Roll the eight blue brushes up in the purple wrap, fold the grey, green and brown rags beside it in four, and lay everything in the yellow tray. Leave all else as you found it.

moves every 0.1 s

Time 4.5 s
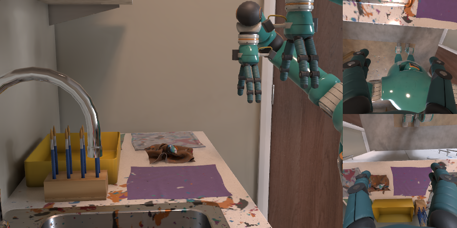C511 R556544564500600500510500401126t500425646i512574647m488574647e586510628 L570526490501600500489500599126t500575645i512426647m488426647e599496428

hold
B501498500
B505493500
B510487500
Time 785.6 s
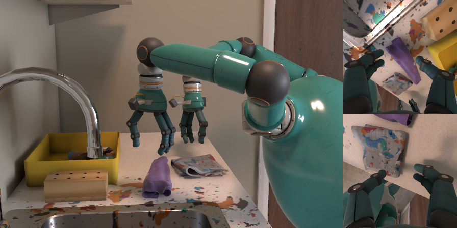C511 R517582583503598480456519588059t500461646i512538646m488538646e566515649 L486570511497600503417496555069t500544645i512457647m488457647e550526471

R499505488500516497500e496505493 L506502494498494498500e499511496
R499504489500515497500e495508496 L505501495499494498500e499510496
R499504491499515497500 L503501496499495499500e499508497
R499503493499515497500 L503501496499495499500e499505499
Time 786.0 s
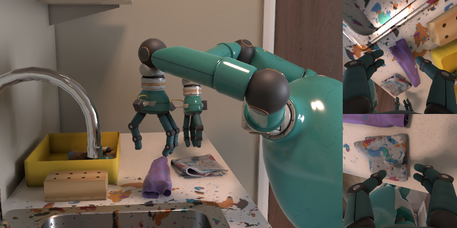C511 R517584578503598478479522595059t500461646i512538646m488538646e564517646 L488571509499600501412499548069t500544645i512457647m488457647e549530469

R500502496500509498500 Le500503499
hold
hold
hold
R500502500t500502500i500499500m500499500
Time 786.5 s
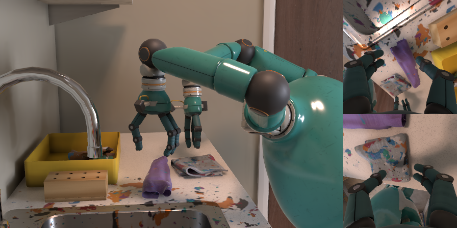C511 R517585578503598478484522596059t500461646i512538646m488538646e564517645 L489571509499600500411499547069t500544645i512457647m488457647e549531469

R500505499500499500500t500506499i500496500m500496500
R500508499t500502500i500499500m500499500
R499509499500498500500t500506500i500495500m500495500
R499510498t500500501i500498500m500498500
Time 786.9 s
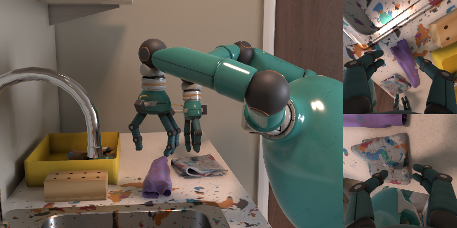C511 R517588577504598479482522596051t500467645i512535646m488534646e563519645 L489571509499600500412499547069t500544645i512457647m488457647e549531469

R499511498500498500500t500504500i500496500m500497500
R499511498500498500500t500498500i500500501m500500501
R499511499500498500500i500501500m500501500
R499510499500498500500i500501500m500501500
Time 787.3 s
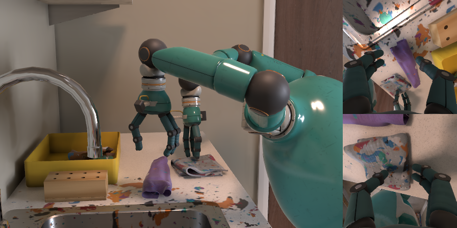C511 R516593577505598479479522595051t500466645i512534647m488534647e562522644 L489571509499600500412499547069t500544645i512457647m488457647e549531469

R499509499
R500508499500499500500
R500506499t500501500i500499500m500499500
R500503499499499500500t500504499i500497499m500497499
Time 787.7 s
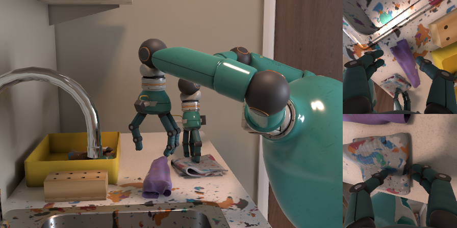C511 R516596576505598479478522595051t500466645i512534647m488534647e561524643 L489571509499600500412499547069t500544645i512457647m488457647e549531469

R499501500498499499500t500503500i500497500m500497500
R500500500497500499500t500504500i500497500m500497500
hold
R500500500498500500500t500504500i500497500m500497500
